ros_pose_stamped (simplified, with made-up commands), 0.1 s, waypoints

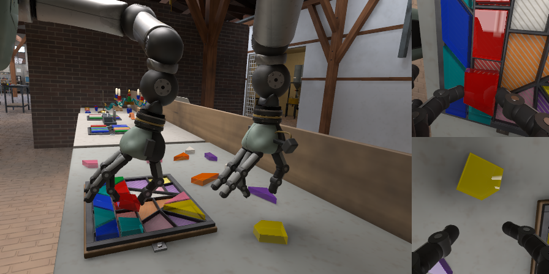R 561 -205 83, 0 0 -100, -99 15 0, 51, tips 0 -35 145, 23 102 129, 0 34 146, -23 99 132. L 310 -81 65, -25 4 -97, 96 -14 -26, 33, tips 0 26 145, 23 -78 145, 0 -25 146, -23 -78 145. Base. Camera 155 -595 298, 54 82 -19, 84 -54 5
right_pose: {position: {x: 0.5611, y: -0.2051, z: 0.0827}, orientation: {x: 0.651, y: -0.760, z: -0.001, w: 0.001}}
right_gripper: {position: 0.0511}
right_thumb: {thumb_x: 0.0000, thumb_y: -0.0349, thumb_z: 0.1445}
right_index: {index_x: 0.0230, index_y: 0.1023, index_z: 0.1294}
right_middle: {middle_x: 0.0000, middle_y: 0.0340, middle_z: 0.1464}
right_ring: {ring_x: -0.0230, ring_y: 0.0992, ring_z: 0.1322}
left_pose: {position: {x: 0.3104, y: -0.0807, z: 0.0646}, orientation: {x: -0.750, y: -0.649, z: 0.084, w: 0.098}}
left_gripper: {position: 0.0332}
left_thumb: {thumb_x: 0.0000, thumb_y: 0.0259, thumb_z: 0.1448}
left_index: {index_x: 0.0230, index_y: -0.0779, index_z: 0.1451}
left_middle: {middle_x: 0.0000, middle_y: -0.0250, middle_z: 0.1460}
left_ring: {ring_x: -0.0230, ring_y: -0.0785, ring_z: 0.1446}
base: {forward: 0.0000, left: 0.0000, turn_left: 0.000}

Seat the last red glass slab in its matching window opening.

right_pose: {position: {x: 0.5607, y: -0.2039, z: 0.0827}, orientation: {x: 0.650, y: -0.760, z: 0.001, w: -0.001}}
right_gripper: {position: 0.0518}
right_thumb: {thumb_x: 0.0000, thumb_y: -0.0352, thumb_z: 0.1446}
right_index: {index_x: 0.0230, index_y: 0.1023, index_z: 0.1298}
right_middle: {middle_x: 0.0000, middle_y: 0.0340, middle_z: 0.1462}
right_ring: {ring_x: -0.0230, ring_y: 0.1033, ring_z: 0.1282}
left_pose: {position: {x: 0.3100, y: -0.0785, z: 0.0649}, orientation: {x: -0.751, y: -0.648, z: 0.084, w: 0.097}}
left_gripper: {position: 0.0196}
left_thumb: {thumb_x: 0.0000, thumb_y: 0.0158, thumb_z: 0.1422}
left_index: {index_x: 0.0230, index_y: -0.0783, index_z: 0.1448}
left_middle: {middle_x: 0.0000, middle_y: -0.0104, middle_z: 0.1414}
left_ring: {ring_x: -0.0230, ring_y: -0.0781, ring_z: 0.1447}
base: {forward: 0.0005, left: 0.0004, turn_left: 0.000}
